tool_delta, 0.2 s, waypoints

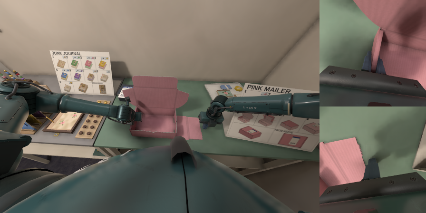R 269 564 318, 0 100 0, 100 0 -6, 0. L -147 547 368, 3 88 47, 100 1 -7, 9. Base. Head 9 50. Camera 576, 0 76 65, 100 0 0

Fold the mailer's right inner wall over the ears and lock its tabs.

R499487504500500500500 L499499503501500500497 B500500500
